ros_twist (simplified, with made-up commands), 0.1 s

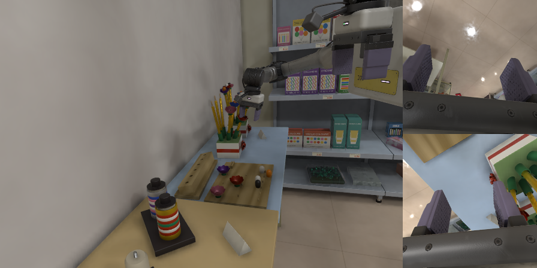R 445 -276 238, 14 -9 -99, 81 -56 17, 59. L 342 327 466, 0 0 -100, 0 -100 0, 94. Base. Camera 644 832 525, 2 -95 -30, -100 1 -9

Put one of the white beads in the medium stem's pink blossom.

right_twist: {linear: {x: -0.038, y: 0.126, z: -0.212}, angular: {x: 0.10, y: 0.17, z: 0.65}}
right_gripper: {position: 0.057}
left_twist: {linear: {x: 0.000, y: 0.000, z: 0.000}, angular: {x: 0.00, y: 0.00, z: 0.00}}
left_gripper: {position: 0.094}
cmd_vel: {linear: {x: 0.000, y: 0.000}, angular: {z: 0.00}}
